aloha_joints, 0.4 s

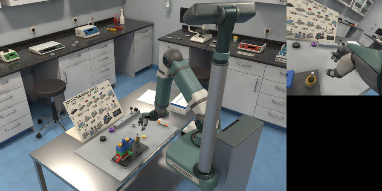R joints 7 44 130 -38 28, 548 -30 133, 22 26 -94, 87 -49 7, 38, tips 15 20 124, 24 74 125, 6 73 125. Torso joints 840. Base. Camera -471 875 1125, 65 -58 -49, -67 -74 0
[0.122, 0.761, 2.264, -0.668, 0.490, 0.40, 0.015, 0.020, 0.124, 0.024, 0.074, 0.125, 0.006, 0.073, 0.125, 0.840, 0.000, 0.000, 0.000]

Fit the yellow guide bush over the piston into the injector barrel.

[0.164, 0.945, 2.014, -0.471, 0.024, 0.40, 0.015, 0.019, 0.125, 0.024, 0.074, 0.126, 0.006, 0.073, 0.125, 0.840, 0.000, 0.000, 0.000]
